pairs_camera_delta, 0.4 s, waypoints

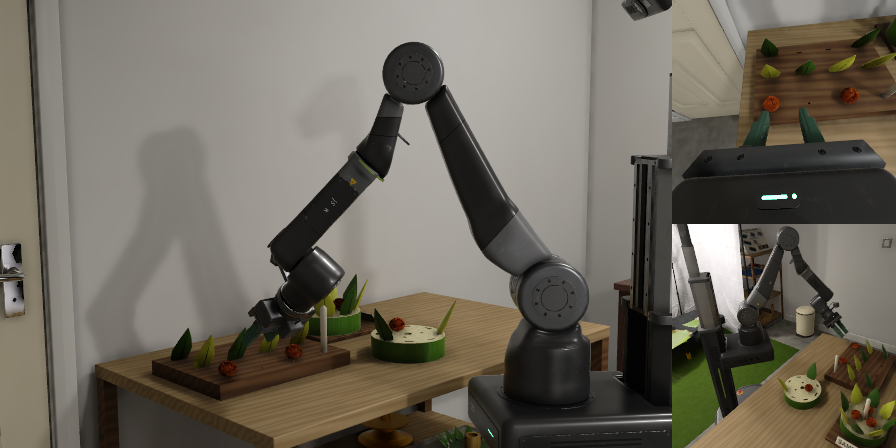R -146 214 1654, -51 56 66, 74 -10 66, 42. Base. Camera 533, -1 -99 -13

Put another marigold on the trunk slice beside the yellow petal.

position x=-35 y=+32 z=+2 rotation rx=-1.0 ry=-0.2 rz=-0.3 | base forward=+0 left=+0 turn_left=+0.0
